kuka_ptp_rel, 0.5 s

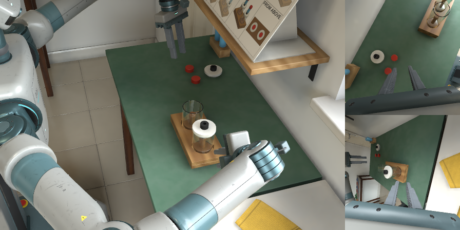R joints 103 68 -93 90 -44 81 -158, 580 -344 944, 0 71 -71, 1 -71 -71, 26. L joints 99 46 -80 102 100 -89 2, 627 215 926, 14 -22 -97, -83 -56 1, 41. Torso joints 520. Base. Camera 251 -992 1720, 21 72 -66, 96 -27 1

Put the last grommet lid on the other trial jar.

R: PTP_REL {A1 -0.20, A2 0.10, A3 -0.06, A4 0.13, A5 -0.05, A6 -0.21, A7 -0.17}
L: PTP_REL {A1 -4.49, A2 -4.22, A3 0.74, A4 -18.97, A5 0.19, A6 2.18, A7 -24.92}
SET_torso({t1 2.4})
